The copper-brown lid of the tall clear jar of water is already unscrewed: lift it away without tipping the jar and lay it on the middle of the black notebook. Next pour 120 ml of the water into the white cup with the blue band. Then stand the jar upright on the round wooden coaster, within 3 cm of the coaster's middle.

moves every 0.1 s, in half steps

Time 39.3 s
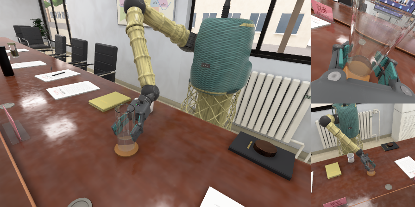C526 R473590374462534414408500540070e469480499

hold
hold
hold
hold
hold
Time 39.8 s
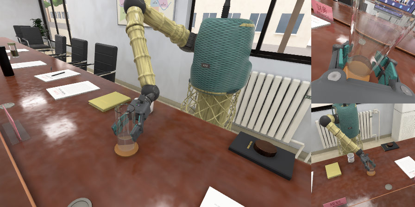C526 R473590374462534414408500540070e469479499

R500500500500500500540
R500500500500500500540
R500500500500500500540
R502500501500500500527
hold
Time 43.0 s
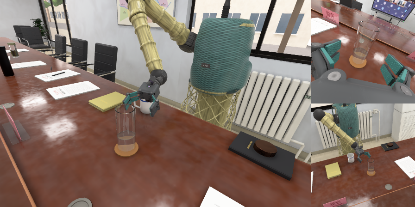C526 R483577396462534414408500540112e468464512

done
